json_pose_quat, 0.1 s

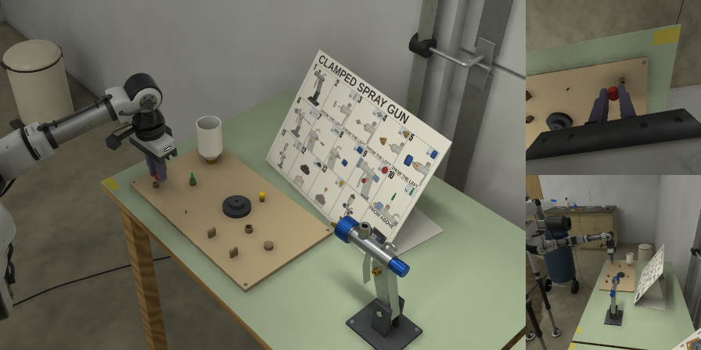R 781 134 54, 5 0 -100, 20 98 1, 18. Base. Camera -36 -702 1030, 63 42 -65, 55 -83 -1
{"arm": {"position": [0.781, 0.134, 0.054], "rotation": [0.023, 0.098, 0.995, 0.003], "gripper": 0.018}, "base": [0.000, 0.000, 0.000]}

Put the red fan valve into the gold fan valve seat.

{"arm": {"position": [0.764, 0.082, 0.066], "rotation": [0.074, 0.041, 0.996, -0.004], "gripper": 0.000}}
